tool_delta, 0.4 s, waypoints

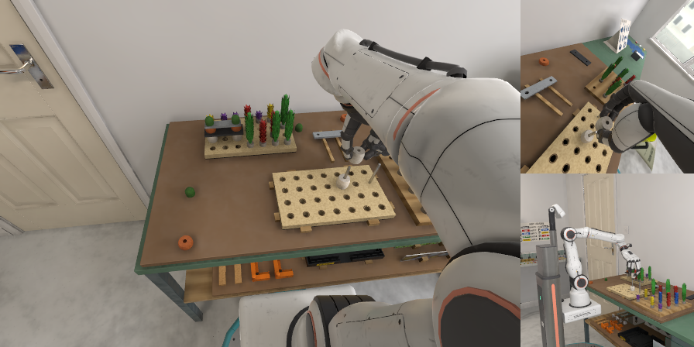R 259 452 462, -2 100 0, 97 2 25, 26, tips 22 42 176, 34 88 178, 9 90 177, -14 61 79, -31 59 72. Base. Camera 629, 0 76 65, 100 0 0

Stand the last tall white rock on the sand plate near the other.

R486570499498501497485t501516495i499492498m500492497r500500500l501500500 B500500500
